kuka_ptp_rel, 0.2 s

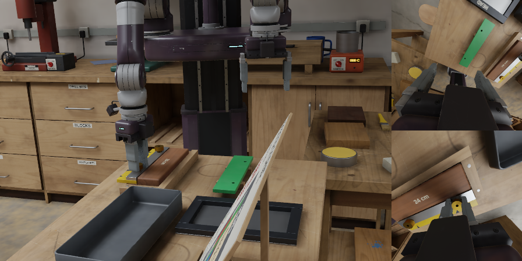R joints 2 56 29 72 1 23 -61, 494 -206 57, 0 0 -100, 85 -53 0, 25. L joints -10 29 20 98 0 34 10, 454 123 237, 0 0 -100, 0 -100 0, 94. Torso joints 886. Base. Camera 1640 -26 478, -96 -3 -28, -1 100 -5

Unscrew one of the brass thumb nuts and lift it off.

R: PTP_REL {A1 -0.15, A2 0.35, A3 -0.27, A4 -0.47, A5 -0.58, A6 0.76, A7 -22.83}
R: GRIP(16.0)
L: PTP_REL {A1 0.01, A2 0.07, A3 -0.02, A4 -0.08, A5 0.00, A6 0.05, A7 -0.01}
